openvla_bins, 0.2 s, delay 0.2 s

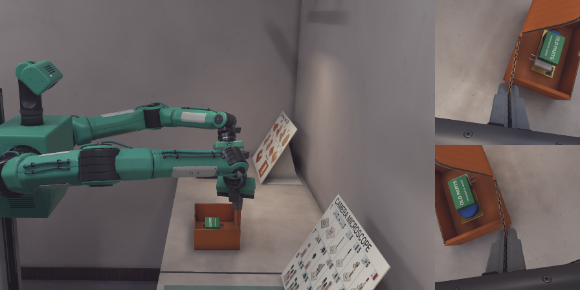R 65 189 1549, 10 67 73, 98 6 -18, 2. L 54 106 1862, 12 95 -30, -97 5 -24, 2. Base. Camera 757, 2 -97 -26

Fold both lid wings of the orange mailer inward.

118 127 134 129 178 138 1 118 130 122 128 81 112 0 128 128 128
